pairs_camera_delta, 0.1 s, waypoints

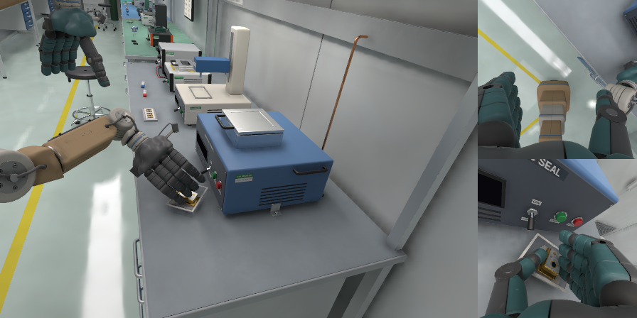R -152 81 856, 72 68 12, 17 -1 -98, 24, tips 0 -36 182, 43 14 184, 14 14 184, -14 14 184, -43 14 184. L -487 -267 880, -12 85 52, 90 31 -31, 156, tips 0 97 180, 43 -93 183, 14 -93 183, -14 -93 183, -43 -93 183. Camera 1388, 11 -85 -52

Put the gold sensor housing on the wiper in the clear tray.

R: position x=+0 y=+1 z=+1 rotation rx=-0.2 ry=-0.2 rz=-0.1 grip=-14 thumb thumb_x=+0 thumb_y=+13 thumb_z=-3 index index_x=+0 index_y=-1 index_z=-1 middle middle_x=+0 middle_y=-1 middle_z=-1 ring ring_x=+0 ring_y=-1 ring_z=-1 little little_x=+0 little_y=+0 little_z=-1 | L: position x=+0 y=+0 z=+0 rotation rx=+0.0 ry=+0.1 rz=+0.0
